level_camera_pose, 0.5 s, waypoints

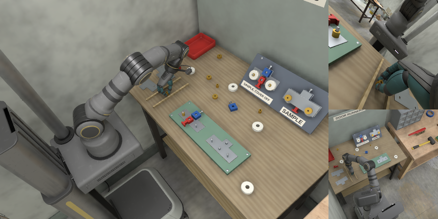R -139 870 804, 0 100 0, -88 0 -48, 4, tips 13 30 104, 17 48 105, 3 45 105. Base. Camera 891, -13 77 62, 99 17 0
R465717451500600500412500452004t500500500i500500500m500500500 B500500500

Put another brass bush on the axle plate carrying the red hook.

R469703444500600500404500471000t501508497i500491497m501499499
